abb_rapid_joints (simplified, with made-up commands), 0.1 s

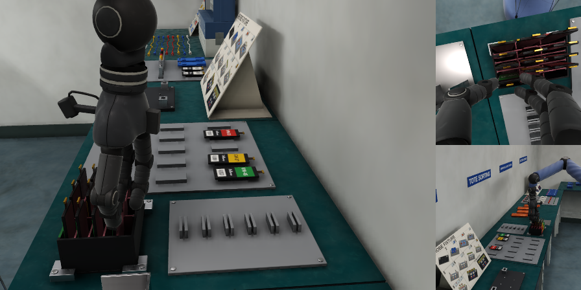R joints 135 66 -138 125 -77 16 77, 547 -447 94, -10 4 -99, 41 91 0, 35, tips 0 -30 176, 15 32 178, -15 23 177. Torso joints 593. Camera 535 -1006 416, 25 89 -39, 96 -27 0
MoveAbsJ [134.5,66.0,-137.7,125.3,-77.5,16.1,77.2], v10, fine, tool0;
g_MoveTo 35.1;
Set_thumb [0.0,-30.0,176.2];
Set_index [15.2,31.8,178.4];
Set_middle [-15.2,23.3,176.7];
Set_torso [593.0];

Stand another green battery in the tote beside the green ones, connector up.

MoveAbsJ [134.5,66.1,-137.6,125.3,-77.4,16.1,77.3], v10, fine, tool0;
g_MoveTo 20.1;
Set_thumb [0.0,-25.0,175.2];
Set_index [15.2,22.8,176.4];
Set_middle [-15.2,23.2,176.8];
